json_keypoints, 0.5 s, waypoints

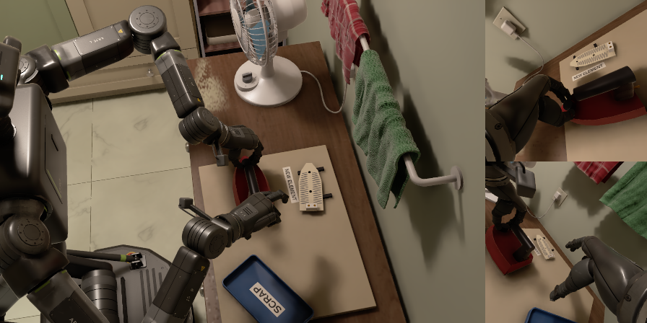R 524 -166 162, 33 20 -92, 79 47 38, 96, tips 15 -12 123, 24 105 124, 6 106 125, -10 40 66, -22 39 60. L 518 53 80, 0 0 -100, -98 -22 0, 21, tips 15 -29 124, 23 -64 126, 6 -65 125, -10 -42 60, -21 -40 54. Camera 421 -836 1343, 6 58 -82, 98 -19 -6
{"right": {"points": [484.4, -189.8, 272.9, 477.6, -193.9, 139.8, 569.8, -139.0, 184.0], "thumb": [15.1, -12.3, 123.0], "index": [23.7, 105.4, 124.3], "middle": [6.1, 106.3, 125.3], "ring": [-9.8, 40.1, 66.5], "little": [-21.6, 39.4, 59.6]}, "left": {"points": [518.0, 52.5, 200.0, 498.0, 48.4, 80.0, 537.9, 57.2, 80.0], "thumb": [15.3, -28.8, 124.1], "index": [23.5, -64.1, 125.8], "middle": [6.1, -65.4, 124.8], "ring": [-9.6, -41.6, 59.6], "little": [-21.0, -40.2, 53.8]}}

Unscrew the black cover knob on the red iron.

{"right": {"points": [484.1, -190.0, 272.9, 477.4, -194.3, 139.9, 569.5, -139.4, 184.0], "thumb": [14.9, -12.0, 123.1], "index": [23.1, 105.6, 124.3], "middle": [6.0, 106.3, 125.3], "ring": [-9.7, 40.1, 66.6], "little": [-21.4, 39.5, 59.5]}, "left": {"points": [517.8, 52.4, 204.2, 505.4, 50.0, 84.2, 530.1, 55.3, 84.2], "thumb": [16.4, -39.3, 121.6], "index": [22.5, -57.6, 124.0], "middle": [6.1, -59.9, 123.3], "ring": [-10.0, -42.7, 56.9], "little": [-21.5, -42.1, 51.1]}}
